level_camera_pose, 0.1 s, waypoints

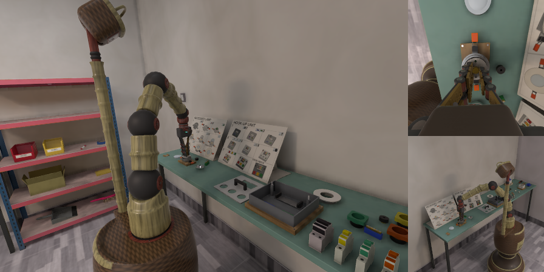R -152 413 1279, 0 100 0, 80 0 60, 13. Base. Camera 484, -2 23 97, 100 7 0
R462603570500600500580500560013 B500500500

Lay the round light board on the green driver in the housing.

R462604570500600500580500560009
